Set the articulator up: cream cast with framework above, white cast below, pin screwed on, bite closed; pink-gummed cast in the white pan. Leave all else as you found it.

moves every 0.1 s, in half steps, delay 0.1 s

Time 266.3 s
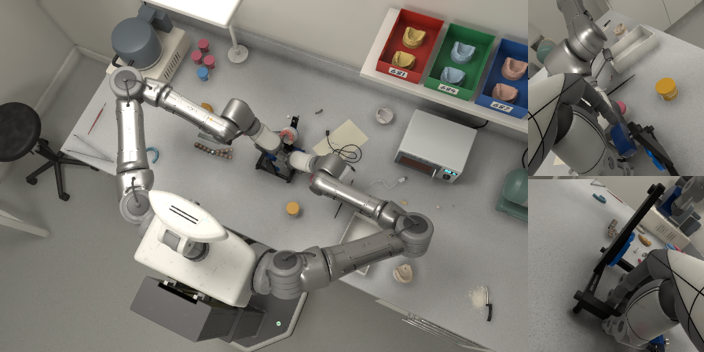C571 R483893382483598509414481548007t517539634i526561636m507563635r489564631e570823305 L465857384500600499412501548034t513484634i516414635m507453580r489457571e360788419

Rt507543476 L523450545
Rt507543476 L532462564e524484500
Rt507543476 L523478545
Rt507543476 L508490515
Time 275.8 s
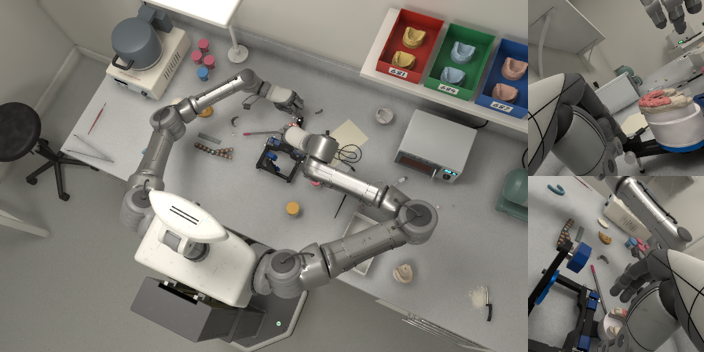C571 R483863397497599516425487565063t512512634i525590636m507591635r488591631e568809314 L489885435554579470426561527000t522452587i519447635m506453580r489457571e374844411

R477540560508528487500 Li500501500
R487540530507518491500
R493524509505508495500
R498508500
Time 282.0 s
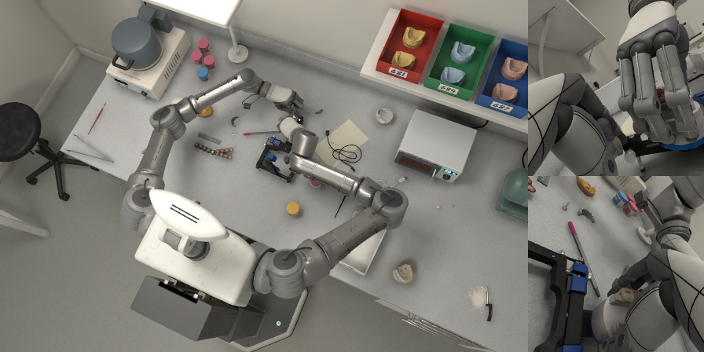C571 R481887416510598519439491579053t513516634i526581635m507589636r489585631e556833327 L489885435554579470426561527000t522453587i518448635m506453580r489457571e374844411

R495478495502500500500t505549483
R499486496t505549483 Li500501500
R499486496t505549483
R497486496t505549483
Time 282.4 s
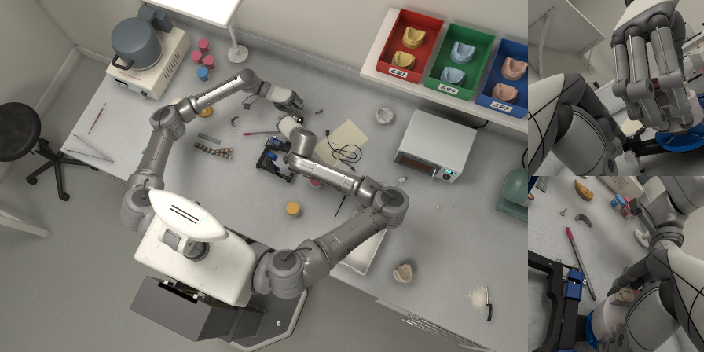C571 R480884415511597520439491579053t513516634i526581635m507589636r489585631e557831327 L489885435554579470426561527000t522452587i518447635m506453580r489457571e374844411

R497488496t505549483 Li500501500
R499494496t505549483 Li500502500
Rt505549483
Rt505549483m500483496
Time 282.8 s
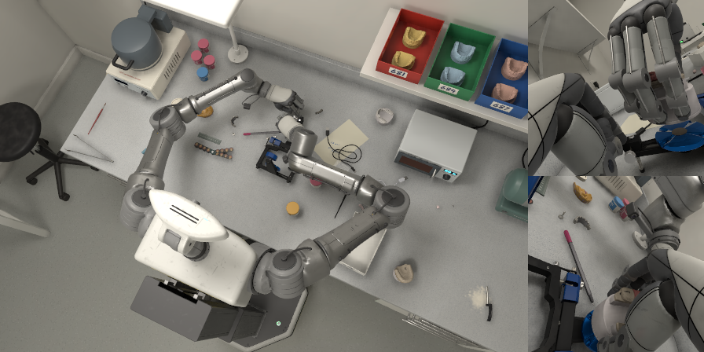C571 R480882415511597520439490578053t513516634i526581635m507589636r489585631e557830327 L489885435554579470426561527000t522452587i518448635m506453580r489457571e374844411

Rt505549483 Li500503499
Rt505549483 Li500501500
R497490496t505549483 L498494498500498502500i500502500
R496456490t505549483 L493466495499496506500e488472512
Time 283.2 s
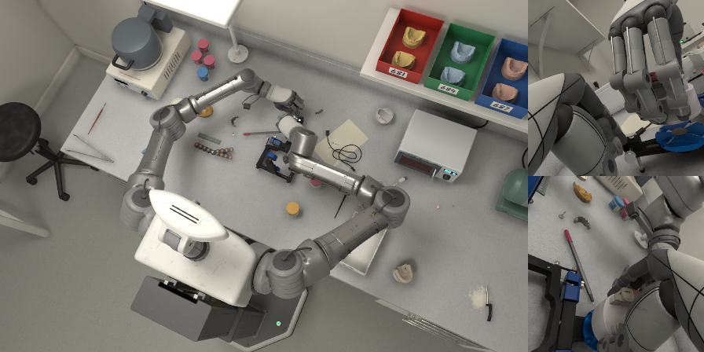C571 R480882415511597520439491579053t513516634i526581635m507589636r489585631e557830327 L489885435554579470426561527000t522452587i519449634m506453580r489457571e374844411

R503422483503502504500t504549483 L489438492496492513500i500499500e473446522
R533420481504504512500t504549483 L484434499493488521500e474428526
R570442483505508519500t504549483 L479448507492484528500e477422524
R595468485503510522500t504549483 L480456515495480529500e485418523
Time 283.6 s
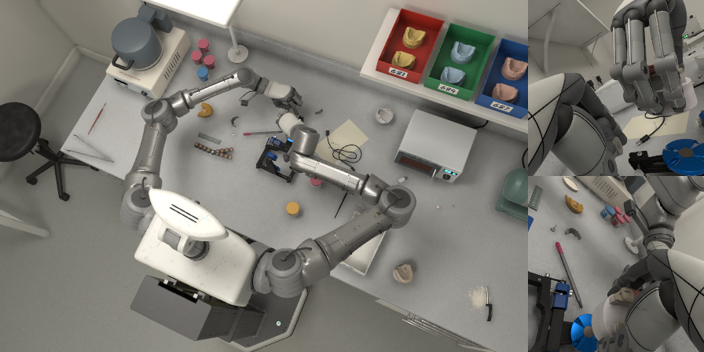C571 R483870413507597521440487579053t513516634i526581635m507589636r489585631e561823324 L486876435548583471419555521000t522452587i519449634m506453580r489457571e368834415

R602486482501512520500t504549483 L479460520495480531500e489414518
R601494472501514516500t504549483 L475462522497478531500e494412515
R595498459498516514500t504549483 L472462525497478531500e498410511
R587500446496518513500t504549483 L470460525498476529500
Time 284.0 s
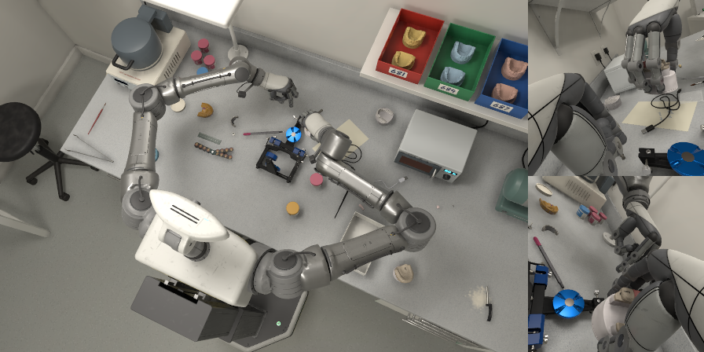C571 R503866409495597523450478584053t513516634i526581635m507589636r489585631e571818305 L481868439533591473407535505000t522452587i519448634m506453580r489457571e364815419

R581502438494518511500t504549483 L468462525500476528500
R579502435493520509500t504549483 L468464525502476528500
R576504431491524507500t504549483 L466466528504474528500
R570504428489526506500t504549483 L462468526506472525500e507418493
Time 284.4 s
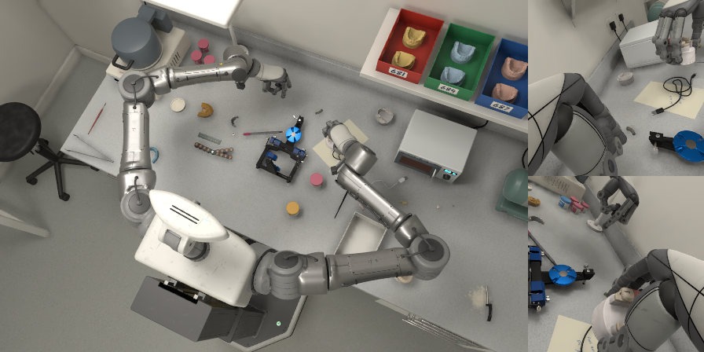C571 R521867396489597521464477590053t513516634i526581635m507589636r489585631e575812285 L474861445518596477402515488000t522452587i519448634m506453580r489457571e363796420

R565504425488528504500t504549483 L459470525508472523500
R563506423488530500500t504549483 L456472527507470521500
R558506422486532498500t504549483 L453476526509470521500
R553506425486532498500t504549483 L451480526509468519500
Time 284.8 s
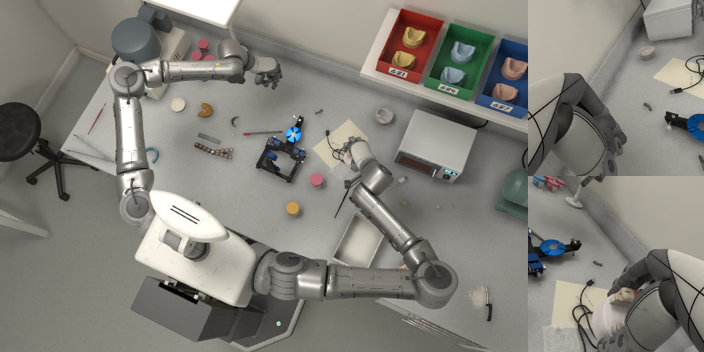C571 R536868380489598515484483597053t513516634i526581635m507589636r489585631e576804267 L466855452505599484405499468000t522452587i519448634m506453580r489457571e362780418

R551506427485532496500t504549483r501491498 L451484524511468517500
R548506432487532494500t504549483 L449490522510466515500e494462487
R545506436487532492500t504549483 L447494521510466513500e492470489
R539514441487530492500t504549483r501492499 L446500519510466513500
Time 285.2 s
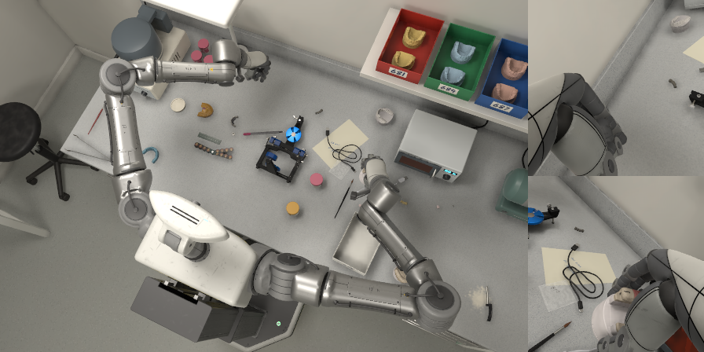C571 R548870365494600507508493599053t513516634i526581635m507589635r489585631e573796254 L455852458495599491416491446000t522452587i519448634m506453580r489457571e359769414

R535518450489528492500t504549483 L446504517510466511500
R521514468493518495500t504549483 L446508517511464506500
Rt504549483 L448512514511464504500
Rt504549483 L449514512509464503500
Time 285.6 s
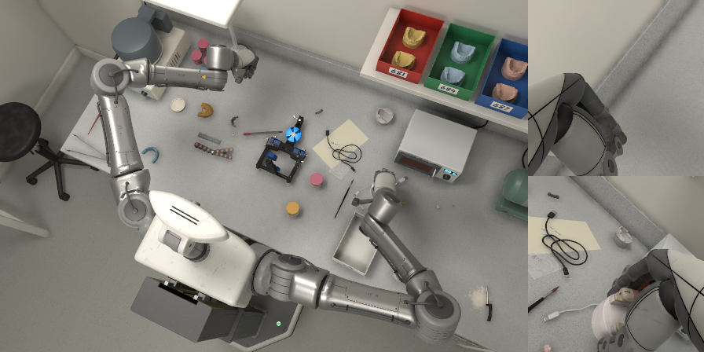C571 R556874354499600501526499596053t513516634i526581635m507589635r489585631e571792249 L444853462490599496433491426000t522452587i519448634m506453580r489457571e355767413

Rt504549483 L451514510508464501500e486510500
Rt504549483 L451516508508464501500e486510500
Rt504549483 L451516508508464499500e484514501
Rt504549483i496471492 L453518509508464497500e486518502
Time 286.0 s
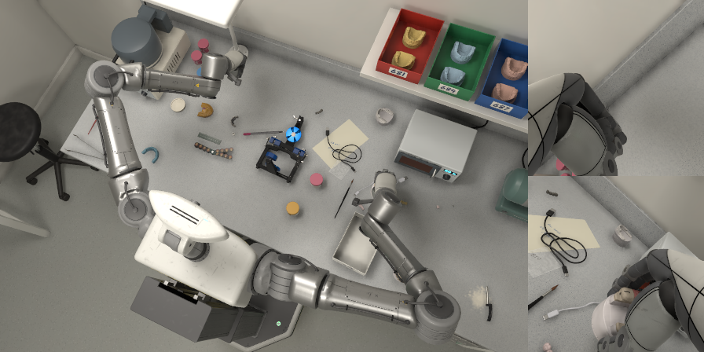C571 R556874354499600500527500596053t513516634i526581635m507589635r489585631e571792249 L434856465489599500456495411000t522452587i519448634m506453580r489457571e350769412

Rt504549483 L457516509507466495500
Rt504549483 L472510504504478497500
Rt504549482
Rt504549482i496471491 L498498498
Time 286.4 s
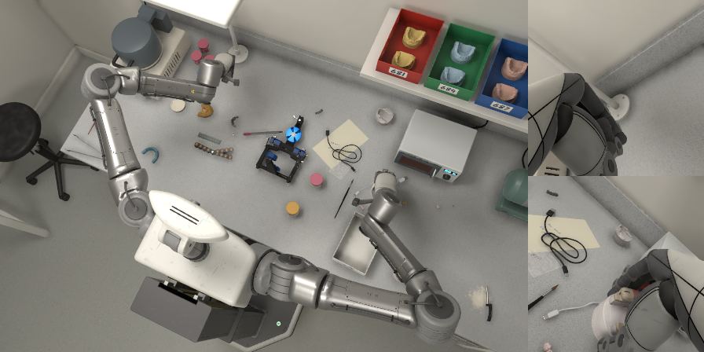C571 R556874354499600500527500596053t513516634i526581636m507589635r489585631e571792249 L426859467492600502477500403000t522452587i519448634m506453580r489457571e346772412

Rt504549482
Rt504549482
Rt504549482
R496496499t504549482
Rt504549482 L498500498
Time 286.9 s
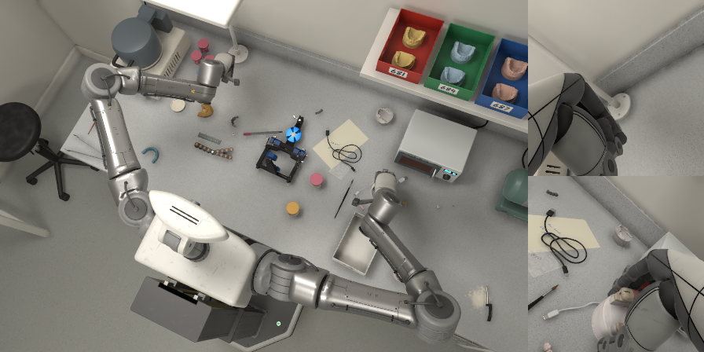C571 R556874354499600500527500596053t513516634i526581636m507589635r489585631e571792249 L426859467491600502477500403000t522452587i519448634m506453580r489457571e346772412

Rt504549482
Rt504549482
Rt504549482
Rt504549482
Rt504549482 B496500500
Rt504549482 B486501499
